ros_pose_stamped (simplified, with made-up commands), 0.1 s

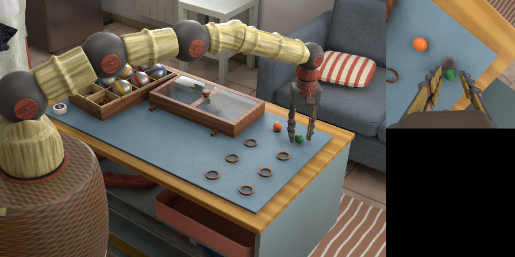R 764 -416 43, 0 0 -100, 60 -80 0, 43. Base. Camera -671 -1022 1045, 68 49 -54, 58 -81 0
pose: {position: {x: 0.7636, y: -0.4164, z: 0.0427}, orientation: {x: -0.949, y: -0.316, z: 0.002, w: 0.002}}
gripper: {position: 0.0430}
base: {forward: 0.0000, left: 0.0000, turn_left: 0.000}

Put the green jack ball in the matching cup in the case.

pose: {position: {x: 0.7630, y: -0.4157, z: 0.0366}, orientation: {x: -0.949, y: -0.315, z: -0.001, w: -0.001}}
gripper: {position: 0.0230}
